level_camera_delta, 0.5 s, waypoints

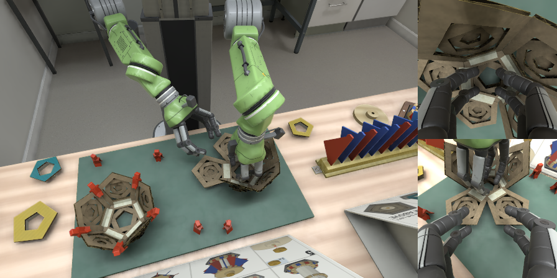R -2 546 391, 63 64 -43, -57 0 -82, 56, tips 18 -36 146, 18 36 146, -18 36 147, -18 -36 146. L 97 570 326, 0 100 0, 29 0 -96, 25, tips 18 21 147, 18 -21 147, -18 -21 146, -18 21 147. Base. Camera 609, 1 80 59, 100 -1 0

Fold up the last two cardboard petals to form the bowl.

R501507500500501500499t500501500i500500500m500501500r500499500 L501504501500500500501i500499501m500495502r500501500
